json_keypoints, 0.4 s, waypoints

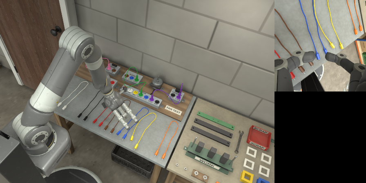R 474 -182 114, 4 -45 -89, -47 -80 38, 23, tips 0 -24 158, 30 125 157, 0 22 160, -30 125 157. Base. Camera -219 -559 1289, 59 25 -77, 46 -89 6
{"arm": {"points": [469.2, -128.6, 220.9, 483.5, -165.3, 105.5, 463.6, -199.3, 121.8], "thumb": [0.0, -24.1, 157.6], "index": [30.3, 124.7, 156.8], "middle": [0.0, 21.8, 160.3], "ring": [-30.3, 124.8, 156.9]}, "base": [0.0, 0.0, 0.000]}

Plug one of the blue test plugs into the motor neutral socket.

{"arm": {"points": [436.0, -177.4, 177.3, 438.6, -174.9, 55.4, 419.3, -213.3, 61.9], "thumb": [0.0, -24.1, 157.7], "index": [30.3, 124.6, 156.8], "middle": [0.0, 22.7, 160.2], "ring": [-30.3, 124.8, 157.2]}, "base": [-0.1, 0.0, 0.000]}
